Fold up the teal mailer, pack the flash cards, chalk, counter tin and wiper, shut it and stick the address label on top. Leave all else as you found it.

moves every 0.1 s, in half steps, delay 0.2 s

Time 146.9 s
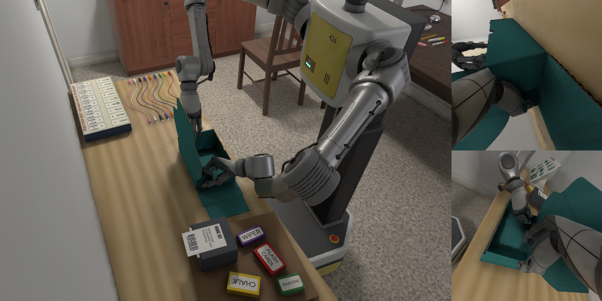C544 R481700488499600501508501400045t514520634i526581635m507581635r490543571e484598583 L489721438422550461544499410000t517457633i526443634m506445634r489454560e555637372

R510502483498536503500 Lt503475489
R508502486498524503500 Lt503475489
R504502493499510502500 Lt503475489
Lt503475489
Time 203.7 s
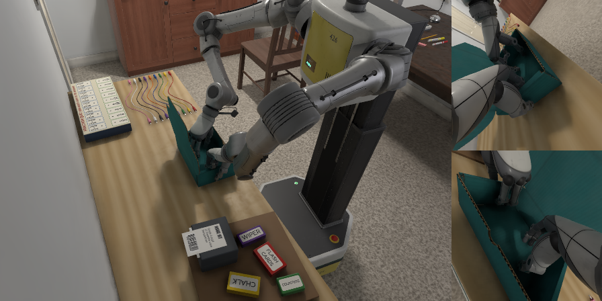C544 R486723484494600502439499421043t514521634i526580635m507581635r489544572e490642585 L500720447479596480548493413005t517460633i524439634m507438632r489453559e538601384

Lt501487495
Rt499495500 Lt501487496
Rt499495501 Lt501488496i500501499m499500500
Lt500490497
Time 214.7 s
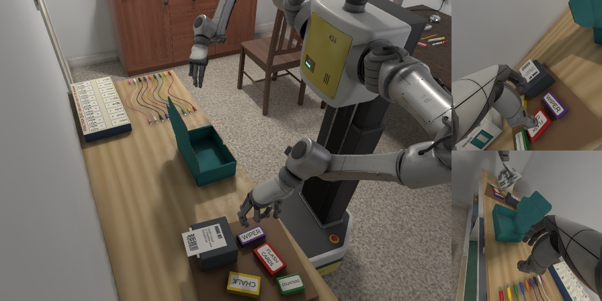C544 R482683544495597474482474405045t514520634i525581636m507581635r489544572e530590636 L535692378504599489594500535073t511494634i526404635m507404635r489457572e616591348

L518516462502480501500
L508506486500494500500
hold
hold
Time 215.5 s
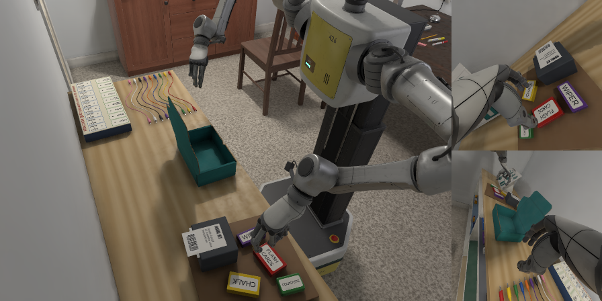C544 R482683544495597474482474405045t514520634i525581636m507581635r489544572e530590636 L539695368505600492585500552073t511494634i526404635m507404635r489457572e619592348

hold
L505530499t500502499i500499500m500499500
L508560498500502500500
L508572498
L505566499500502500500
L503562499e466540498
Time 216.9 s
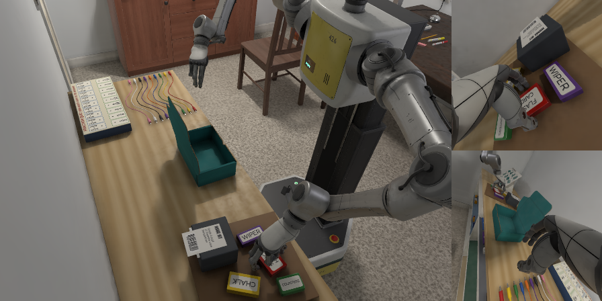C544 R482683544495597474482474405045t514520634i525581636m507581635r489544572e530590636 L540720368505600492586500551076t511496633i526403635m507403635r489457572e608607346

Lt501493501i500505500m500505500
Lt501493501i500505500m500505500
Lt501495500i500505500m500505500
Li500505500m500505500
Lt500502500i500505500m500505500
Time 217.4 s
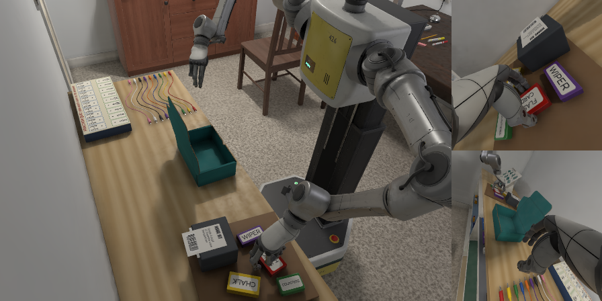C544 R482683544495597474482474405045t514520634i525581636m507581635r489544572e530590636 L541720368505600492586500551063t512488634i526409635m507409635r489457572e608607346

Li500505500m500505500
Li500505500m500505500
Li499500500m500505500
Li500499500m500505500
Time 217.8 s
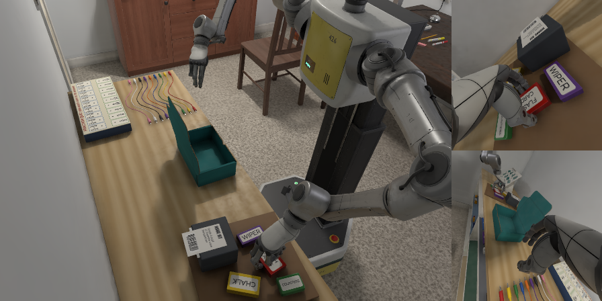C544 R482683544495597474482474405045t514520634i525581636m507581635r489544572e530590636 L540720368505600492586500551058t512490634i526415635m507415635r489457572e608607346

Lt500499500i500501500m501500500
Lt500491499i500505499m500503499r500500499
Lt501483499i499509499m500506498r500500497
Lt501479498i499510499m499509498r500500497
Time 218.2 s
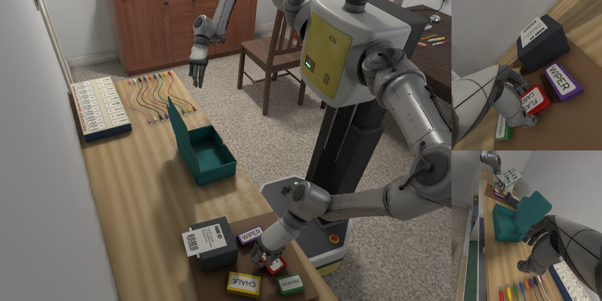C544 R482683544495597474482474405045t514520634i525581636m507581635r489544572e530590636 L541720368505600492586500551056t512489634i526417635m507417635r489457572e608607346

Lt501480498m499509498r500500497
Lt501479497i499512498m499512497r500500497
Lt501479497r500500497
Lt501479497r500500497
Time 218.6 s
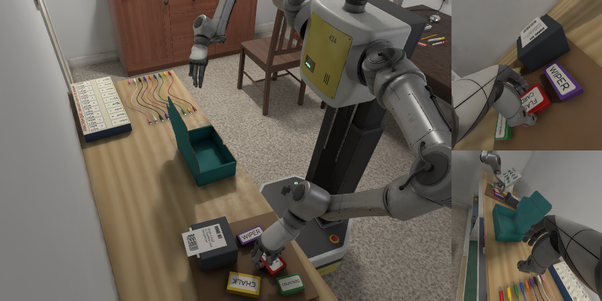C544 R482683544495597474482474405045t514520634i525581636m507581635r489544572e530590636 L541720368505600492586500551053t512487634i525418635m507418635r489457568e608607346

Lt501478497r500499497
Lt501478497r500499497
L502480501t501478497r500499497
L502448501t501478497
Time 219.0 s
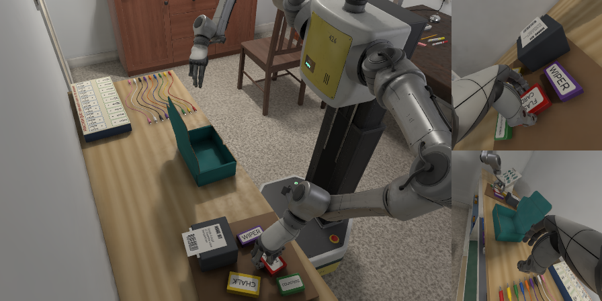C544 R482683544495597474482474405045t514520634i525581636m507581635r489544572e530590636 L541720368505600492586500551053t512488634i525418635m506419635r489456564e608607346

L502416501t500478497r500499498
L502396501t500478497
L498394508500504500500t500478497m500510498r500498499e544438508
L491400523500512500500t500478497e534446509
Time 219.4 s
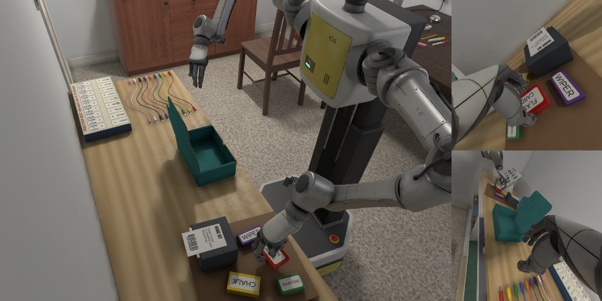C544 R482683544495597474482474405045t514520634i525581636m507581635r489544572e530590636 L541705368505600492586500551053t512488634i525418635m506419635r489455561e616597347

L482426541500522500500t500478497e515466507
L475462557500532500500t500478497e487488502
L471488567500538500500t500478497m500511497e465504500
L469496570500538500500t500478497e457508497
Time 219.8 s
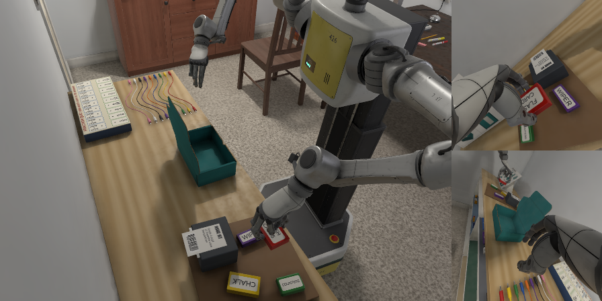C544 R482683544495597474482474405045t514520634i525581636m507581635r489544572e530590636 L538690374503600491591500541053t512488634i525418635m507419635r489453560e621590348

L471498571500538500500t500478497e452506499
L472500570502538501500t500478497e451506501
L472500570502538501500t500478497
L470500568502538501500t499478497
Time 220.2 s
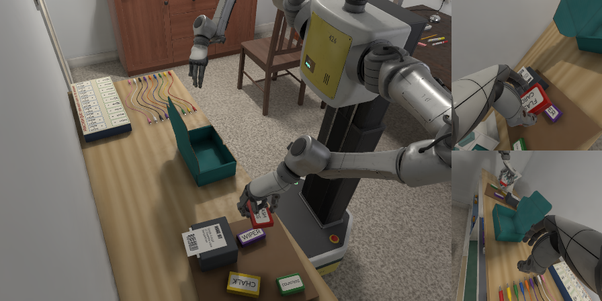C544 R482683544495597474482474405045t514520634i525581636m507581635r489544572e530590636 L530689391501600490600500510053t512488634i526418635m507419635r489453560e610591348

L470500568500540500500t499478497
L470500568500538500500t499478497
L472498570502538501500t499478497i499510499e436496513
L471498571502538501500t499478497e431496517
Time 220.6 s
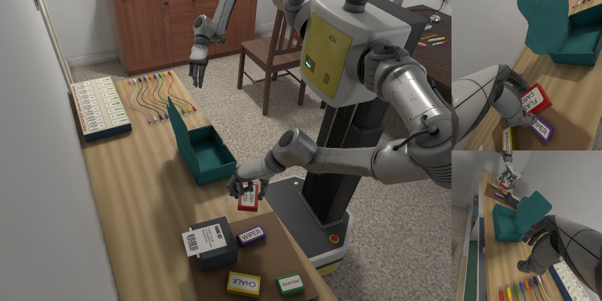C544 R482683544495597474482474405045t514520634i525581636m507581635r489544572e530590636 L524690404499599490599500484053t512488634i526418635m507419635r489453560e601592348

L469500570502538501500t499478497e429498520
L470500573503538499500t499478497e426498525
L467498578500538500500t499478497
L462498587500538500500t499478497
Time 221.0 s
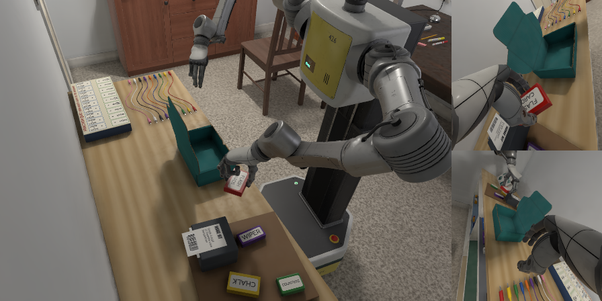C544 R482683544495597474482474405045t514520634i525581636m507581635r489544572e530590636 L515690421496600492589500454053t512488634i526418636m507419635r489453560e583591353

L456498592502536501500t499478497
L455498597502534501500t499478497
L454498599502530501500t499478497e403490568
L454496599502528501500t499478497e407490577
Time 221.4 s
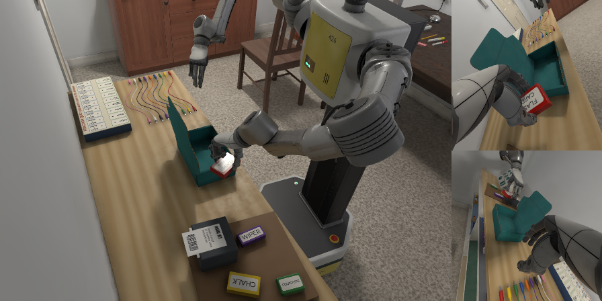C544 R482683544495597474482474405045t514520634i525581636m507581635r489544572e530590636 L507690438494600493575500434053t512488634i526418636m507419635r489453560e568591360

L454496599500528500500t499478497
L454496599500528500500t499478497
L454498599501528503500t499478497
L455500597501526503500t499478497
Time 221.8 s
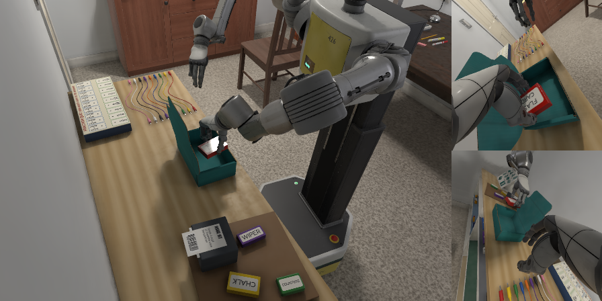C544 R482683544495597474482474405045t514520634i525581636m507581635r489544572e530590636 L496690460493600494559499419053t512488634i526418636m507419635r489453560e548588376

L463516580502522501500t499478497
L477546554502516501500t499478497
R504498498 L489550526502508501500t499478497
L497528505t499478497
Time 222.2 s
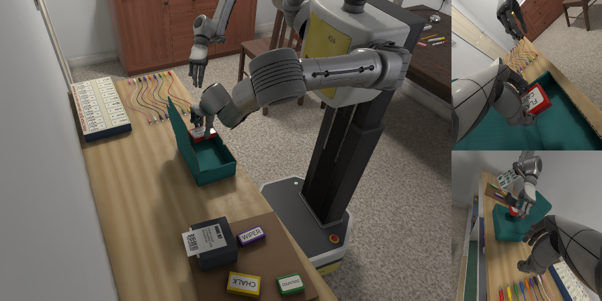C544 R482683545495597474482474405045t514520634i525581636m507581635r489544572e530590636 L486695480492600495542499409053t512488634i526418636m507419635r489453560e531590397

Lt499478497
L505498499t499478497
Lt499478497
L501514498t499478497
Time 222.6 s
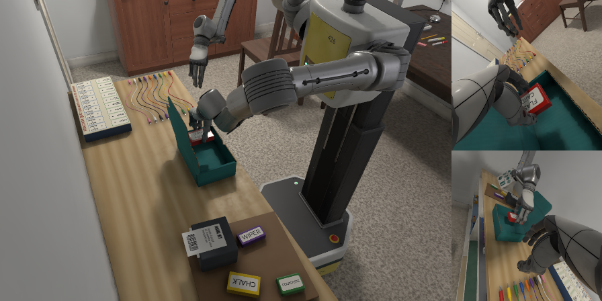C544 R482683544495597474482474405045t514520634i525581636m507581635r489544572e531590636 L486699481492600496541500409053t512488634i526418636m507419635r489453560e530594398

L500544496t498478497
L502562497t498478497
L502566497t498478497
L504560498t498478497
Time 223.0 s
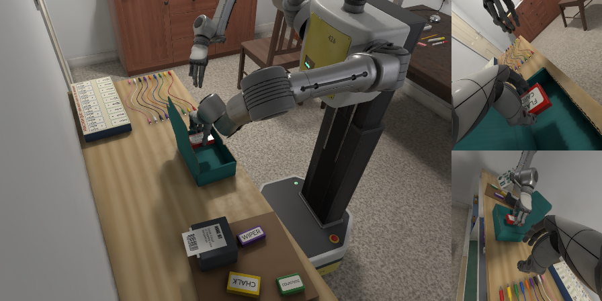C544 R482683544495597474482474405045t514520634i525581636m507581635r489544572e530590636 L486705481492600496541500409053t512488634i526418636m507419635r489453560e530599397

L504556500t498478497
L503546499t498478497
L501532498t498478497
L503516499t498478497
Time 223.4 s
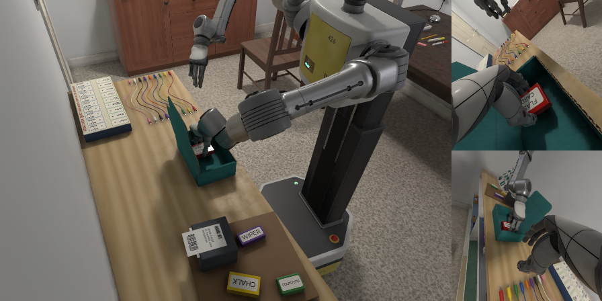C544 R482683544495597474482474405045t514520634i525581636m507581635r489544572e531590636 L486719481492600496541500409053t512488634i526418636m507419635r489453560e530615397

Lt498478497
Lt498478497
Lt498478497
Lt498478497
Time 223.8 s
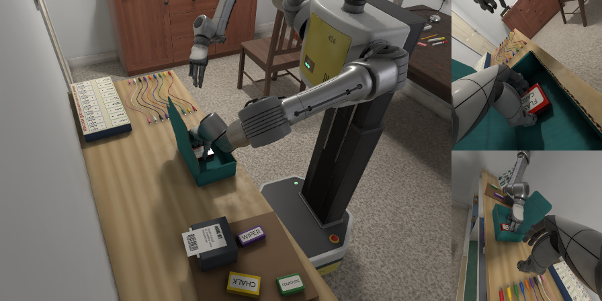C544 R482683544495597474482474405045t514520634i525581636m507581635r489544572e530590636 L486722481492600496541500409053t512488634i526419636m507419635r489453560e530617397

L503500499t499489499i500505499m500505499
Lt500499500i500500501m500501500
Lt500501500i500499500m500499500
hold
Lt500501500i500499500m500499500
Li500499500m500499500
Lt499504500i500495500m500495500
Lt500502500i500493500m500493500r500502505
Lt500501500r500503507
Lt500498500r500503507
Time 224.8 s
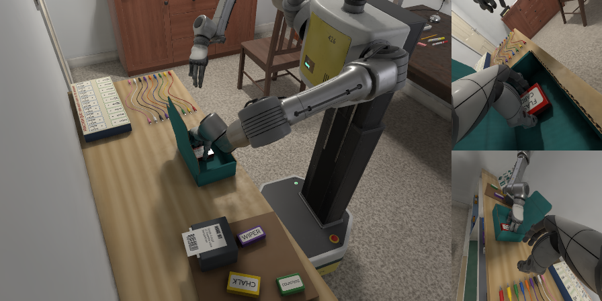C544 R482683544495597474482474405045t514520634i525581636m507581635r489544572e530590636 L486722481492600496541500409062t512492634i526414636m507414635r489453561e530618397

L503484499t501497500m499499500r500501506
L503462499t501496500
L501434498
L501410498r500500501
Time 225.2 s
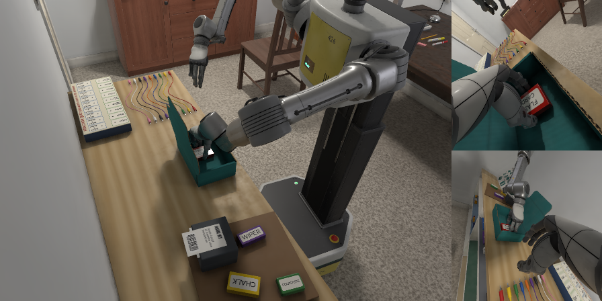C544 R482683544495597474482474405045t514520634i525581636m507581635r489544572e530590636 L486718481492600496541500409064t512490634i526410636m507410635r489457570e530614397

L505398491e503394499
L512398484500502500500e511392497
L521418461500504500500e524412480
L535454430500506500500e539444456
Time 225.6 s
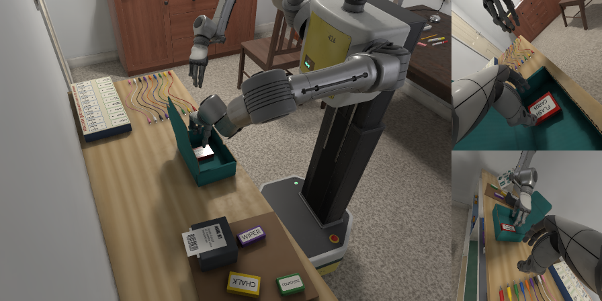C544 R482683544495597474482474405045t514520634i525581636m507581635r489544572e530590636 L486701480491600496541500409063t512488634i526410636m506410635r489457571e530600396

L546480409501510498500e549468438
L551494400501510498500
L550496402501510498500
L549496403499510497500
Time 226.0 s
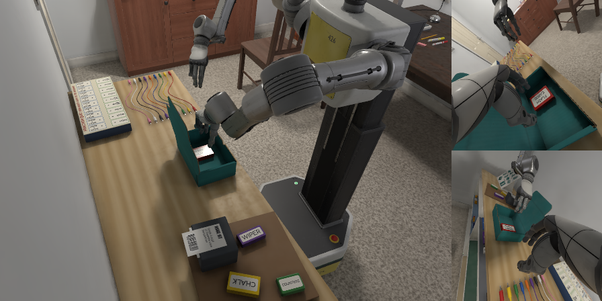C544 R482683544495597474482474405045t514520634i525581636m507581635r489544572e530590636 L495691462490599497535501406063t512488634i526410636m506410635r489457571e542586382

L549496403498510499500
L550496402498510499500
L547498400499512497500
L542498397499512497500
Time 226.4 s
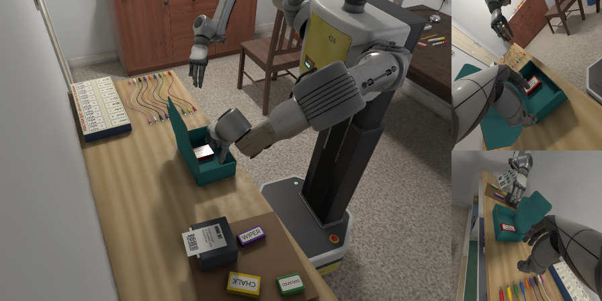C544 R482683544495596474482474405045t514520634i525581636m507581635r489544572e530590636 L504691445490599498529501404063t512488634i526410636m506410635r489457571e553582373

L535498395499512497500
L528500395498514499500
L520500393498516499500e544504473
L517502391499516497500e548522466
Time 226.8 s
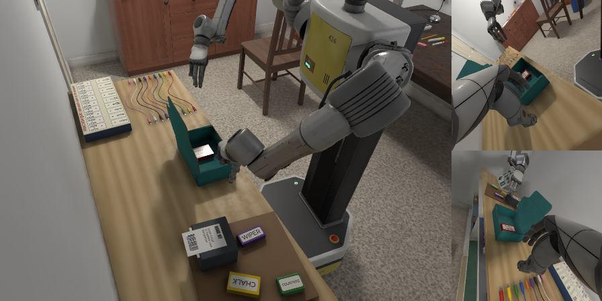C544 R482683544495597474482474405045t514520634i525581636m507581635r489544572e530590636 L513690421490599499519501402063t512488634i526410636m506410635r489457571e569577363

L516504388499516497500e548532466
L516504388498516499500e547540468
L517504391498516499500e543544472
L517504391499516497500e538544476
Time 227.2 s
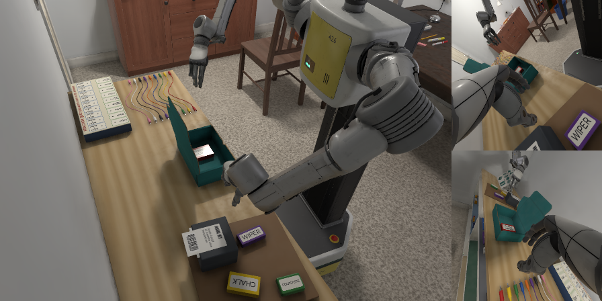C544 R482683544495597474482474405045t514520634i525581636m507581635r489544572e530590636 L516690398490599500507501400063t512488634i526410636m506410635r489457571e581583356

L515502390499516497500e529550480
L515502390498516499500e518546485
L515506390498516499500
L514508392498516499500
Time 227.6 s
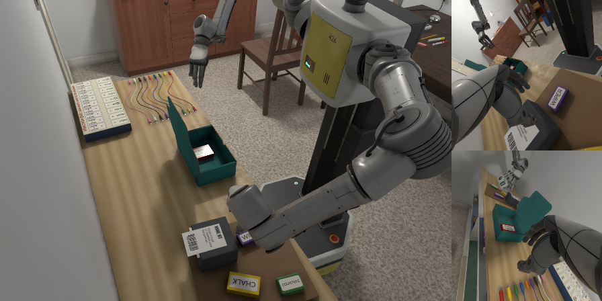C544 R482683544495597474482474405045t514520634i525581636m507581635r489544572e530590636 L518690378490600501497501400063t512488634i526410636m506410635r489457571e587590352

L513516393498516499500
L514526396497516498500
L513526421497512498500
L507514462
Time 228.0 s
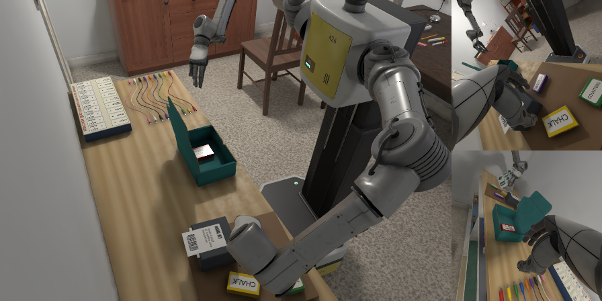C544 R482683544495597474482474405045t514520634i525581636m507581635r489544572e530590636 L522693352491600503483501401063t512488634i526410636m506410635r489457571e586599351

hold
L504500500497500501500
hold
hold
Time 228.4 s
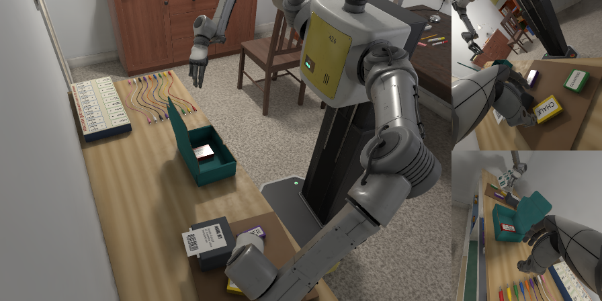C544 R482683544495597474482474405045t514520634i525581636m507581635r489544572e530590636 L522695347491600502481500402063t512488634i526410636m506410635r489457571e585602351

hold
hold
hold
L502498501
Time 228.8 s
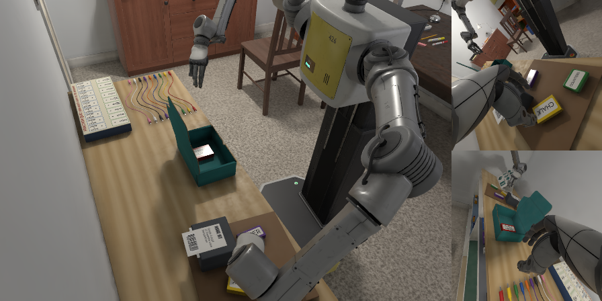C544 R482683544495597474482474405045t514520634i525581636m507581635r489544572e530590636 L522695347491600502481500402063t512488634i526410636m506410635r489457571e585601351

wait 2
L502530501t499504500i500496499m500496500
L502560504m500495500
L501572505500502500500
L500566504t500502500i500499500e475546511
L501562503e477544512
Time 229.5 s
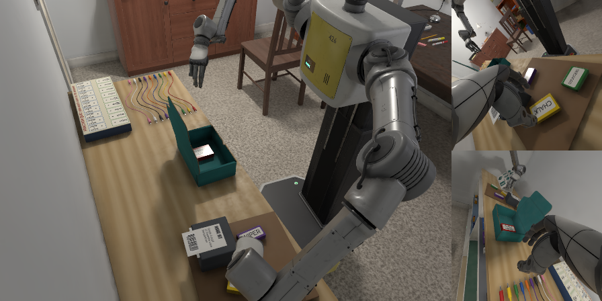C544 R482683544495597474482474405045t514520634i525581636m507581635r489544572e530590636 L522702347491600502481500402068t512491634i526407635m506407635r489457571e583606351

L504556500
L504544500
L502532501
L502516501
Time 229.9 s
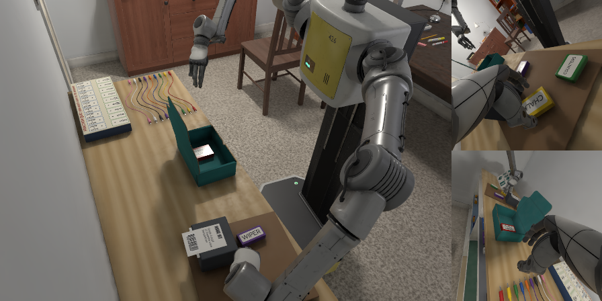C544 R482683544495597474482474405045t514520634i525581636m507581635r489544572e530590636 L522717348491600502480501402071t511493634i526406635m506405635r489457571e579618354

hold
hold
hold
hold
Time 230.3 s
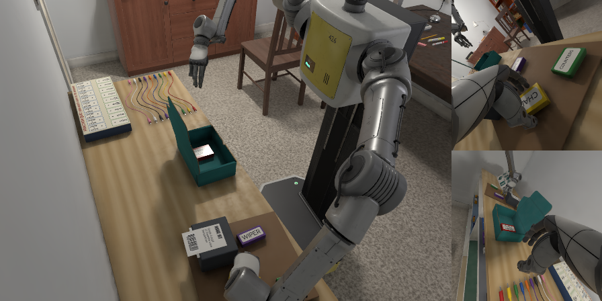C544 R482683544495597474482474405045t514520634i525581636m507581635r489544572e530590636 L522721348491600502480500402071t511493634i526406635m506405635r489457571e578619354

hold
L502496501
hold
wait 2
Lt501497500i500504500m500503500
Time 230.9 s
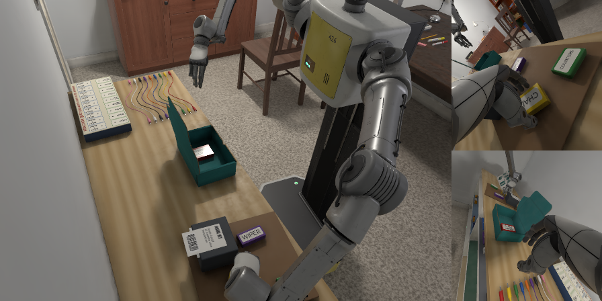C544 R482683544495597474482474405045t514520634i525581636m507581635r489544572e530590636 L522720348491600502480500402071t511493634i526406635m506405635r489457571e578619354

Lt501495500i500506500m500505500
Li500506500m500505500
Lt501496500i500505500m500505500
Lt501496500i500505500m500505500
Lt501496500i500505500m500505500
Lt501496500i500505500m500505500
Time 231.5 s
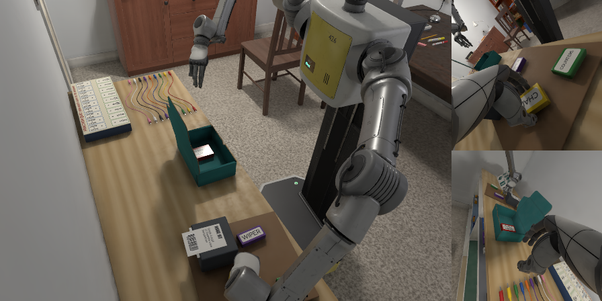C544 R482683544495597474482474405045t514520634i525581636m507581635r489544572e530590636 L522720348491600502480500402059t512487634i526413635m506411635r489457571e578619354

Lt501496500i500505500m500505500
Lt500501500i500505500m500505500
Lt500501500i500499500m500505500
Lt500496500i500501500m500501500
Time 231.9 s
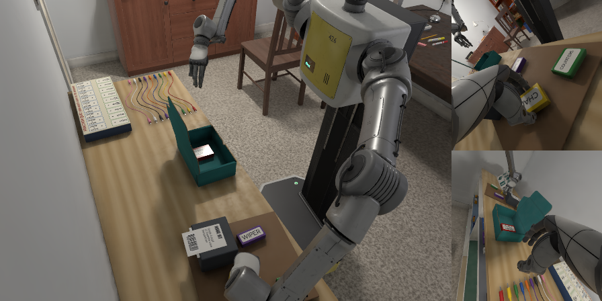C544 R482683544495597474482474405045t514520634i525581636m507581635r489544572e530590636 L522720348491600502480500402051t513484634i526418635m506417635r489457571e578619354

Lt501486499i499504500m500503499r500500498
Lt502479497i499509499m500506498r500500497
Lt502479496i499510498m500509497r500500497
Lt502478496i499512498m500511497r500500497
L503482502t501479496r500500497
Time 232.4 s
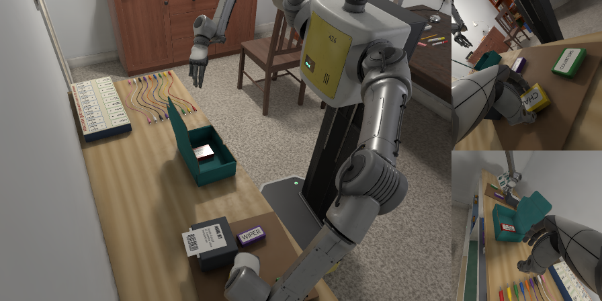C544 R482683544495597474482474405045t514520634i525581636m507581635r489544572e530590636 L522720348491600502480500402048t513483634i526419636m506419636r489457569e578619354

L502452501t501479496r500500497
L502422501t501479496r500499497
L502402501t501479496r500499497
L500394507t501479496r500499497
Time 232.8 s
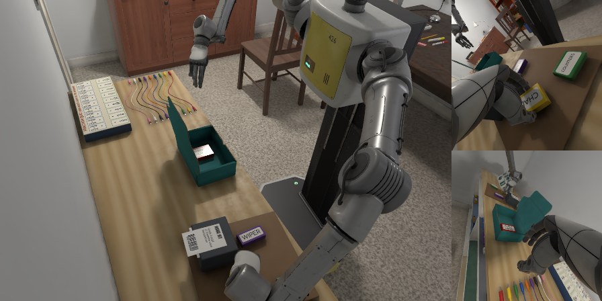C544 R482683544495597474482474405045t514520634i525581636m507581635r489544572e530590636 L522714348491600502480500402047t513482634i526419636m507419635r489456565e581612352

L500396519501496498500t501479496r500499497e518428497
L497418543501492498500t501479496
L492452575503488499500t501479496r500499499
L490480597502486501500t501479496r500499499
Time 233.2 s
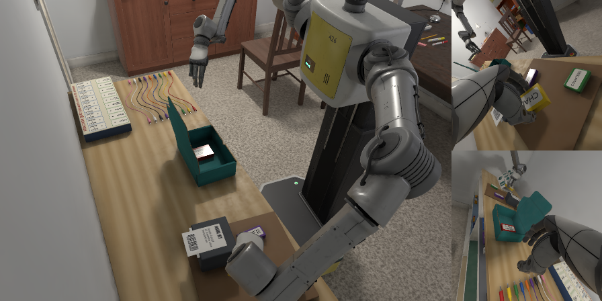C544 R482683544495597474482474405045t514520634i525581636m507581635r489544572e530590636 L522693351491600501482499402047t513482634i526419636m507419635r489455561e587596351

L490494606500484500500t501479496
L489498608503484499500t501479496
L489500608503484499500t501479496
L490500606502484501500t501479496e484488507
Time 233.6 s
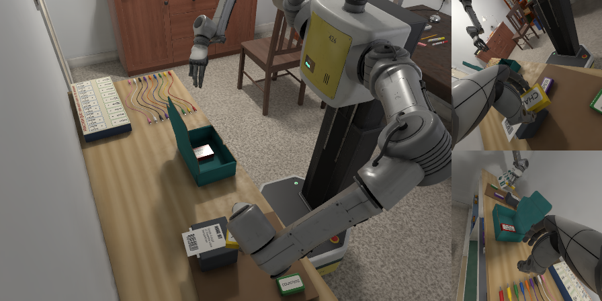C544 R482683544495597474482474405045t514520634i525581636m507581635r489544572e530590636 L520689368491600500491499400047t513482634i526419636m507419635r489454560e589592351

L490500606502484501500t501479496
L491500607502484501500t501479496
L490500606502484501500t501479496
L490500606502484501500t501479496
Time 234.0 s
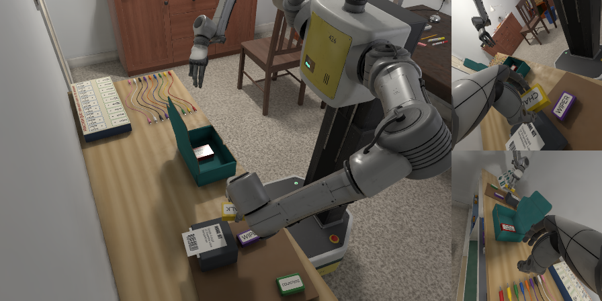C544 R482683544495597474482474405045t514520634i525581636m507581635r489544572e530590636 L516689394491600499505499400047t513482634i526419636m507419635r489454560e585589353

L490500606502484501500t501479496
L485500606501484503500t501479496
L481498605501484503500t501479496
L475498604502484501500t501479496
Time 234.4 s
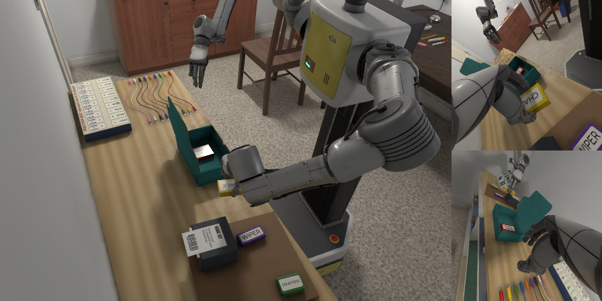C544 R482683544495597474482474405045t514520634i525581636m507581635r489544572e530590636 L514690416492600498517499401047t513482634i526419636m507419635r489454560e575587357

L467500601502484501500t501479496
L460500597502484501500t501479496
L456498595502486501500t501479496
L455500594501486503500t501479496
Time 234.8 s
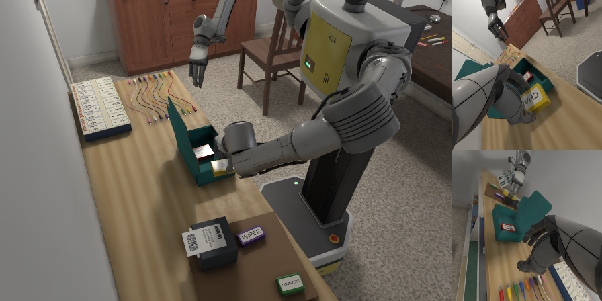C544 R482683544495597474482474405045t514520634i525581636m507581635r489544572e530590636 L507690438492600497529500404047t513482634i526419636m507419635r489454560e558585367

L455502594501486503500t501479496
L461518579501488503500t501479496
L476548551501492503500t501479496
L490552524501496503500t501479496
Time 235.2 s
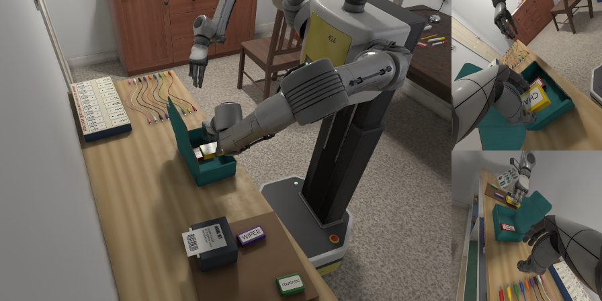C544 R482683544495597474482474405045t514520634i525581636m507581635r489544572e530590636 L497691458492600496538500408047t513482634i526419636m507419635r489454560e542584383

L498528508t501479496
Lt501479496
Lt501479496
Lt501479496
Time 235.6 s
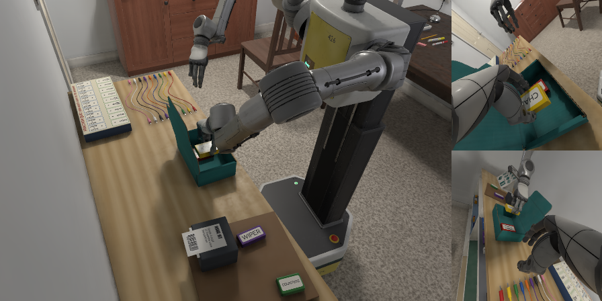C544 R482683544495597474482474405045t514520634i525581636m507581635r489544572e530590636 L494699463492600496541500409047t513482634i526419636m507419635r489454560e539590385

L501516498t501479496
L503544499t501479496
L503562499500498500500t501479496
L503566499t501479496
